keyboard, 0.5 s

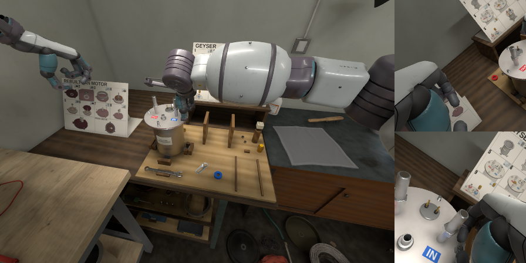R -47 353 528, -1 100 1, 19 -1 98, 7, tips 21 37 133, 31 72 135, 9 56 91. L -413 209 492, -1 100 0, -38 0 -92, 16, tips 24 -33 133, 26 -83 135, 8 -55 93. Base. Head 11 40. Camera 578, 0 64 77, 100 0 0

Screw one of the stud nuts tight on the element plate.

R> x7 thumb 1 10 -1 index -1 -10 -2 L> x1
